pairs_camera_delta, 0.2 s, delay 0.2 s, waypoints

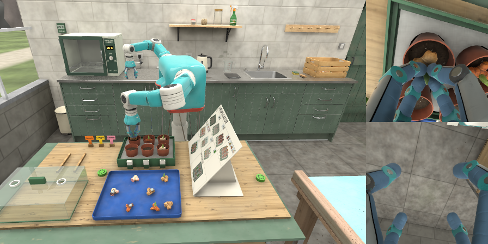R -425 -376 1740, -2 89 45, -46 39 -80, 80, tips 0 -46 123, 46 0 123, 0 47 123, -47 0 123. L -268 70 1151, -2 89 45, 45 -39 80, 5, tips 0 9 123, 10 0 124, 0 -9 123, -9 0 124. Base. Camera 692, 2 -90 -45

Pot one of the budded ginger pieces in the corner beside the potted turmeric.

R: position x=-1 y=+0 z=+0 rotation rx=-0.4 ry=-0.8 rz=+0.4 grip=-1 thumb thumb_x=+0 thumb_y=+0 thumb_z=+0 index index_x=+0 index_y=+0 index_z=+0 middle middle_x=+0 middle_y=+0 middle_z=+0 ring ring_x=+0 ring_y=+0 ring_z=+0 | L: position x=+0 y=+12 z=+5 rotation rx=+0.0 ry=+0.4 rz=+0.3 grip=-5 thumb thumb_x=+0 thumb_y=-4 thumb_z=-2 index index_x=-8 index_y=+0 index_z=-4 middle middle_x=+1 middle_y=+5 middle_z=-2 ring ring_x=+7 ring_y=+0 ring_z=-4 | base forward=-1 left=+0 turn_left=+0.0
